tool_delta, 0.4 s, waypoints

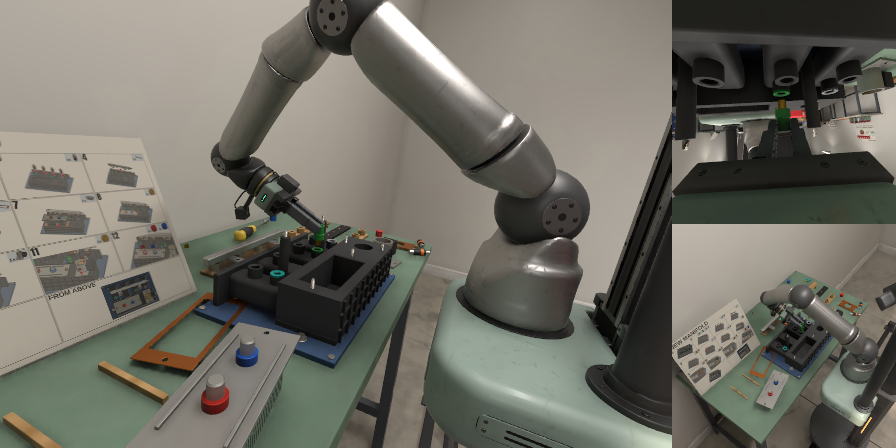R -20 180 652, 85 50 -17, 20 -1 98, 17. Base. Camera 311, 3 26 97, 99 -12 0

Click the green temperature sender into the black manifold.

R511500505500500500483
